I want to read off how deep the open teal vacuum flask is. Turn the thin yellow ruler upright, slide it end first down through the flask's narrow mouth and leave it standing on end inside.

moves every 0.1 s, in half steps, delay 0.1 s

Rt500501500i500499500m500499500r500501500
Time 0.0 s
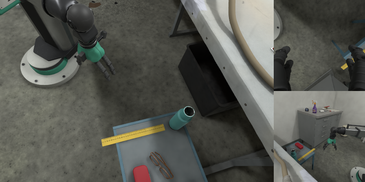C564 R466641343500600500586500450126t518426647i518574647m482574647r482426647e445579358

R500500500501504496500t500509500i500491500m500491500r500509500
R499500498504512493500t500512500i500488500m500488500r500512500
R497498497507520487500t500511500i500489500m500489500r500511500
R497498495511526482500t500507499i500490499m500490499r500510499
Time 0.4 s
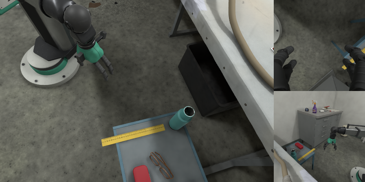C564 R465641343506600503582497442108t518438647i518562647m482562647r482438647e442579356

R498494493511530480500t500506500i500489500m500489500r500511500
R500492494511530480500t500505500i500489500m500489500r500511500
R501490496511528480500t500506500i500488500m500488500r500512500
R503490495513528481500t500507500i500489500m500489500r500511500
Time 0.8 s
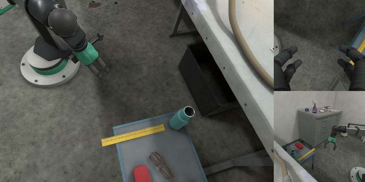C564 R466639342522597508565492425087t518445647i518548647m482548647r482452647e433579353

R506488493513530483500t500508500i500489500m500489500r500511500
R504486491513530483500t500509500i500488500m500488500r500512500
R506484491513528481500t500509500i500488500m500488500r500512500
R506482491513528481500t500509500i500488500m500488500r500512500
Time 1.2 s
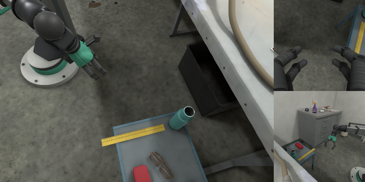C564 R468636340538592511545492411062t518456647i518534647m482534647r482466647e426579350

R507480489513528481500t500511500i500495500m500495500r500505500
R509478490514528479500t500512500i500495500m500495500r500505500
R509476488516528479500t500511500
R508476485515528481500t500508498i500484496m500484496r500516496
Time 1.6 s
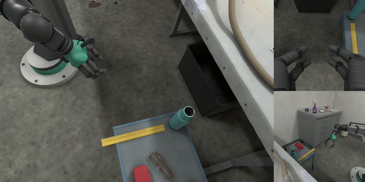C564 R470631338554584511524497403041t518470647i518527647m482527647r482473647e419579349

R508476485515526481500t500503500i500499500m500499500r500501500
R508472485516526479500t500501500
R508472484516528479500
R508470484518526480500
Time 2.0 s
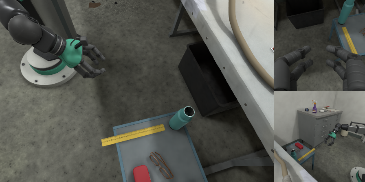C564 R472625334567574508503507400035t518474646i518525647m482525647r482475647e414579348

R507470481518526480500
R505468479518526480500
R505468481518526480500
R505468479518526480500
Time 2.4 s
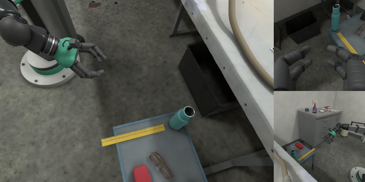C564 R474617330579562502486522404036t518474646i518526647m482526647r482474647e409579347

R504466478518524480500
R502466476518524480500
R502466476518524480500
R500464475518524478500
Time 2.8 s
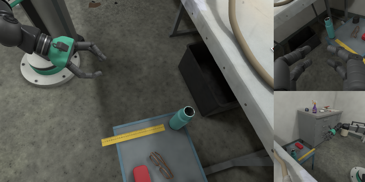C564 R475610324587549495473538412036t518474646i518526647m482526647r482474647e405579347

R498464475520524478500
R498466475520524478500
R497466472520524478500
R495466472520524478500
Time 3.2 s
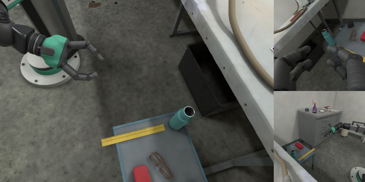C564 R474602318592536484465556425036t518474646i518526647m482526647r482474647e402579347

R493466471518522478500
R491466471518522478500
R491468471520522478500
R489470470520522478500
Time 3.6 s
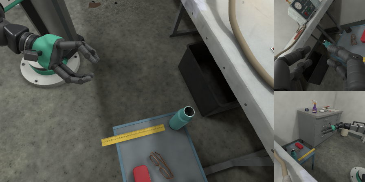C564 R472594311593524473464572441036t518474646i518526647m482526647r482474647e400579347

R487470470520522478500
R487472470521522476500
R485472469521522476500
R483474469521520476500
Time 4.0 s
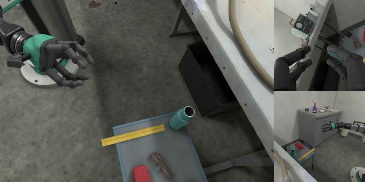C564 R469588304591514460470586460036t518474646i518526647m482526647r482474647e398579348

R483478471521520476500
R483480471521520476500
R481480470520520478500
R479482470522522479500
